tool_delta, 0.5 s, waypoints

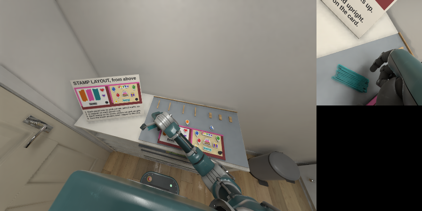R -14 650 316, 3 100 -6, -32 6 95, 44, tips 15 6 121, 15 88 121, 7 44 74, -10 40 66, -22 39 59. Base. Head 14 54. Camera 697, 0 81 59, 100 0 0

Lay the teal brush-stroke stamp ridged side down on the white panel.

R520511514492500489499t500501499i500500500m500501499r500500499l500500500 B500499500
